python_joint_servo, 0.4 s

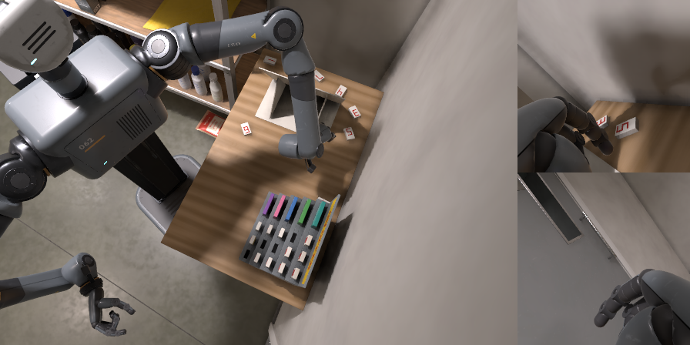R joints 41 83 -122 105 -62 -86 -122, 420 -368 116, 87 44 -21, 47 -87 14, 23, tips 16 19 123, 26 74 125, 6 44 75, -13 40 67. L joints 85 76 -124 97 -129 75 -42, 461 493 86, 1 26 -96, -15 -95 -26, 24, tips 17 -18 123, 26 -73 125, 6 -44 75, -13 -40 67. Torso joints 780. Base. Camera 614 0 1145, -21 22 -95, 72 69 0
right.servo_j([0.719, 1.451, -2.124, 1.827, -1.087, -1.497, -2.122])
right.gripper.move(0.023)
right.move_thumb(0.016, 0.019, 0.123)
right.move_index(0.026, 0.074, 0.125)
right.move_middle(0.006, 0.044, 0.075)
right.move_ring(-0.013, 0.040, 0.067)
left.servo_j([1.477, 1.319, -2.170, 1.690, -2.255, 1.306, -0.734])
left.gripper.move(0.024)
left.move_thumb(0.017, -0.018, 0.123)
left.move_index(0.026, -0.073, 0.125)
left.move_middle(0.006, -0.044, 0.075)
left.move_ring(-0.013, -0.040, 0.067)
torso.move(0.780)
base.move(0.000, 0.000, 0.000)

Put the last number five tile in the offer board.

right.servo_j([0.719, 1.451, -2.124, 1.827, -1.087, -1.496, -2.121])
right.gripper.move(0.024)
right.move_index(0.025, 0.074, 0.125)
right.move_middle(0.006, 0.044, 0.074)
left.servo_j([1.403, 1.318, -2.169, 1.351, -2.131, 1.050, -1.225])
left.gripper.move(0.026)
left.move_thumb(0.017, -0.017, 0.123)
left.move_index(0.026, -0.075, 0.125)
